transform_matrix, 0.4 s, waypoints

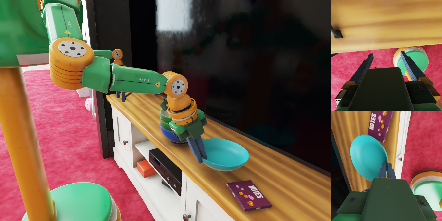R 340 -415 67, 40 -3 -92, -91 6 -40, 4. L 342 266 64, 0 0 -100, 0 -100 0, 80. Camera 15 -775 372, 48 81 -34, 86 -51 1
right matrix: -0.072 -0.914 0.400 0.340 -0.997 0.065 -0.032 -0.415 0.004 -0.401 -0.916 0.067; gripper: 0.004
left matrix: 1.000 0.000 -0.002 0.342 0.000 -1.000 0.001 0.266 -0.002 -0.001 -1.000 0.064; gripper: 0.080

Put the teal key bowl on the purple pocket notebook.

right matrix: -0.334 -0.863 0.379 0.337 -0.942 0.305 -0.136 -0.441 0.002 -0.402 -0.915 0.070; gripper: 0.000
left matrix: 1.000 0.000 -0.001 0.342 0.000 -1.000 0.000 0.266 -0.001 0.000 -1.000 0.063
